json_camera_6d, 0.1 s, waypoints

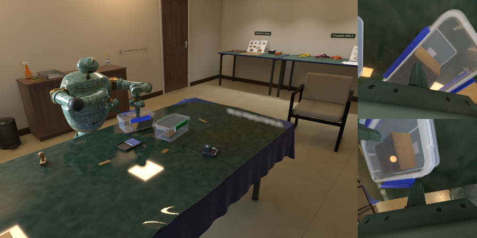R -470 -39 1989, 57 72 39, -70 68 -23, 0. L -316 -28 1907, 2 93 37, -89 -15 43, 0. Base. Camera 800, -1 -93 -38
{"right": {"position": [-0.470, -0.039, 1.989], "rotation": [0.435, 0.142, -0.889, -0.699, 0.676, -0.234], "gripper": 0.000}, "left": {"position": [-0.316, -0.028, 1.907], "rotation": [-0.453, 0.332, -0.827, -0.891, -0.152, 0.427], "gripper": 0.000}, "base": [0.000, 0.000, 0.000]}

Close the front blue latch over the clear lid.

{"right": {"position": [-0.463, -0.042, 1.977], "rotation": [0.441, 0.138, -0.887, -0.703, 0.667, -0.246], "gripper": 0.000}, "left": {"position": [-0.316, -0.022, 1.910], "rotation": [-0.438, 0.336, -0.833, -0.899, -0.152, 0.411], "gripper": 0.000}, "base": [0.000, 0.000, 0.000]}
